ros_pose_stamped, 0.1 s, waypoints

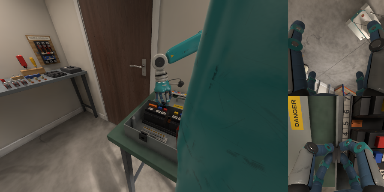R 238 -500 77, -23 1 -97, 67 72 -15, 15, tips 0 -12 121, 16 0 122, 0 16 122, -15 0 122. L 494 217 447, 0 0 -100, 0 -100 0, 126, tips 0 73 123, 73 0 123, 0 -73 123, -73 0 123. Base. Head -60 30. Camera 121 -78 367, 43 -75 -50, -87 -50 0
right_pose: {position: {x: 0.2376, y: -0.5004, z: 0.0769}, orientation: {x: -0.370, y: -0.922, z: 0.038, w: 0.108}}
right_gripper: {position: 0.0149}
right_thumb: {thumb_x: 0.0000, thumb_y: -0.0123, thumb_z: 0.1213}
right_index: {index_x: 0.0156, index_y: 0.0000, index_z: 0.1218}
right_middle: {middle_x: 0.0000, middle_y: 0.0160, middle_z: 0.1220}
right_ring: {ring_x: -0.0145, ring_y: 0.0000, ring_z: 0.1218}
left_pose: {position: {x: 0.4936, y: 0.2174, z: 0.4474}, orientation: {x: 1.000, y: 0.000, z: -0.001, w: 0.000}}
left_gripper: {position: 0.1261}
left_thumb: {thumb_x: 0.0000, thumb_y: 0.0727, thumb_z: 0.1231}
left_index: {index_x: 0.0728, index_y: 0.0000, index_z: 0.1231}
left_middle: {middle_x: 0.0000, middle_y: -0.0728, middle_z: 0.1231}
left_ring: {ring_x: -0.0728, ring_y: 0.0000, ring_z: 0.1231}
base: {forward: 0.0000, left: 0.0000, turn_left: 0.000}
head: {pan: -1.047, tilt: 0.523}

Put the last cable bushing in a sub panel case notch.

right_pose: {position: {x: 0.2376, y: -0.5004, z: 0.0649}, orientation: {x: -0.370, y: -0.922, z: 0.039, w: 0.108}}
right_gripper: {position: 0.0000}
right_thumb: {thumb_x: -0.0010, thumb_y: 0.0217, thumb_z: 0.0893}
right_index: {index_x: -0.0294, index_y: 0.0020, index_z: 0.0698}
right_middle: {middle_x: -0.0010, middle_y: -0.0290, middle_z: 0.0650}
right_ring: {ring_x: 0.0294, ring_y: 0.0020, ring_z: 0.0718}
left_pose: {position: {x: 0.4943, y: 0.2177, z: 0.4469}, orientation: {x: 1.000, y: 0.000, z: 0.000, w: 0.000}}
base: {forward: 0.0006, left: 0.0000, turn_left: 0.000}
head: {pan: -1.034, tilt: 0.522}
